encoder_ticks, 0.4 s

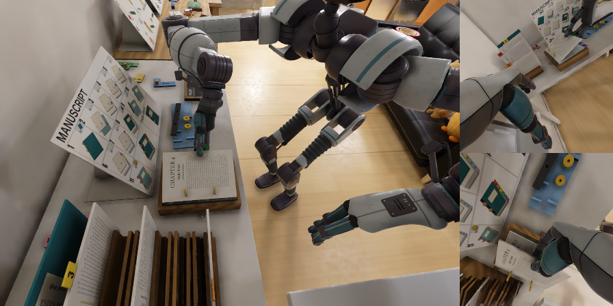R joints 114 37 -78 127 -112 74 28, 653 89 98, 48 79 -37, -14 -35 -93, 4, tips 21 45 153, 29 69 154, 5 69 155. L joints 95 116 -56 132 107 -49 -5, 475 479 157, 0 0 -100, -92 39 0, 119, tips 22 14 152, 30 -130 154, 6 -130 154. Torso joints 284. Base. Camera 820 481 614, -37 -52 -77, -86 50 8
3343,2467,1166,3488,768,2886,2370,4,21,45,153,29,69,154,5,69,155,3133,3373,1410,3549,3263,1495,1988,119,22,14,152,30,-130,154,6,-130,154,284,0,0,2048

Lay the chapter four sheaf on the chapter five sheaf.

3413,2412,1135,3436,873,3017,2358,16,21,40,153,29,78,154,5,76,155,3134,3374,1410,3549,3265,1494,1987,119,22,14,152,30,-130,154,6,-130,154,283,0,0,2048
